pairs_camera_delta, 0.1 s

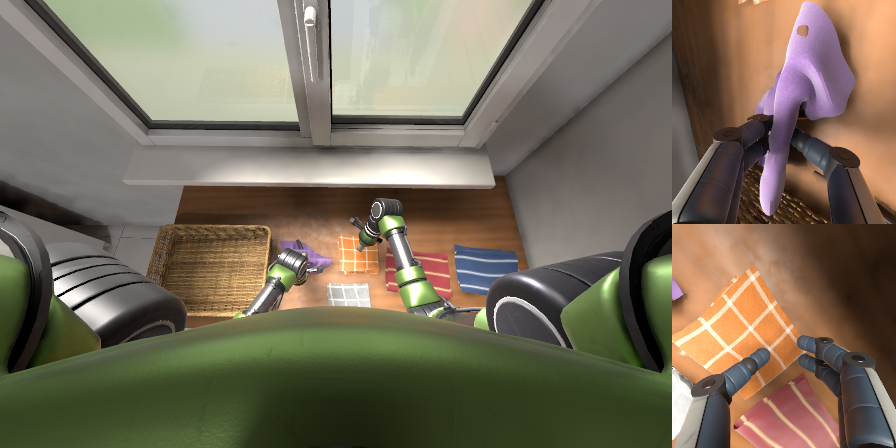R 117 57 974, 1 18 98, 56 -82 14, 29, tips 0 -24 146, 12 22 147, -12 23 147. L -130 142 985, 0 -20 98, 0 98 20, 0, tips 0 5 142, 12 -5 145, -12 -6 145. Base. Head 0 69. Camera 1016, 0 -36 -93

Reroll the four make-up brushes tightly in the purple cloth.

R: position x=-34 y=-6 z=+2 rotation rx=-2.1 ry=+1.3 rz=+7.5 grip=+1 thumb thumb_x=+0 thumb_y=+0 thumb_z=+0 index index_x=+0 index_y=+1 index_z=+1 middle middle_x=+0 middle_y=+1 middle_z=+1 | L: position x=+1 y=+3 z=-2 rotation rx=+1.4 ry=+0.0 rz=+0.0 thumb thumb_x=+0 thumb_y=-17 thumb_z=-10 index index_x=+0 index_y=+17 index_z=-9 middle middle_x=+0 middle_y=+17 middle_z=-8 | base forward=+0 left=+0 turn_left=+0.0
